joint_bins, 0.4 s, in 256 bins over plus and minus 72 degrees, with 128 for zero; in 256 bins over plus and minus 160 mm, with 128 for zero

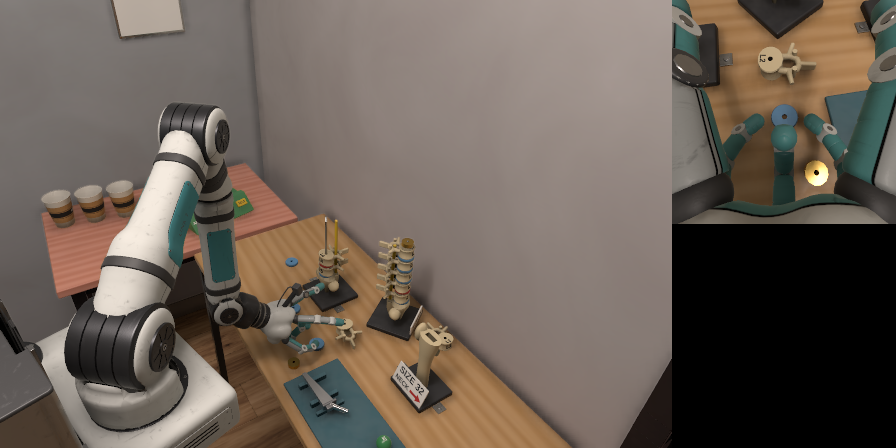R joints -34 53 131 -125 54 -31, 505 96 57, 72 -32 -62, -70 -33 -64, 94, tips 0 -113 134, 103 -33 136, 19 26 147, 12 -17 93, -31 -10 147. Torso joints 733. Base. Camera -75 -541 963, 60 57 -56, 70 -72 1

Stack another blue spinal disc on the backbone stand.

129 130 126 127 128 128 153 128 126 126 128 128 128 128 128 128 128 128 128 128 128 128 128 128 128 128
